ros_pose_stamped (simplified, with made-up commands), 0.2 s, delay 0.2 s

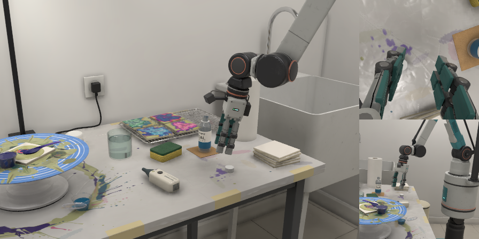R 543 199 82, 15 12 -98, 84 -54 6, 50. Camera -336 911 534, 80 -50 -32, -53 -85 0
pose: {position: {x: 0.5425, y: 0.1989, z: 0.0820}, orientation: {x: -0.872, y: -0.479, z: -0.097, w: 0.018}}
gripper: {position: 0.0496}

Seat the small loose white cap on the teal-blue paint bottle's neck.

pose: {position: {x: 0.5113, y: 0.1998, z: 0.0665}, orientation: {x: -0.750, y: -0.662, z: -0.004, w: 0.002}}
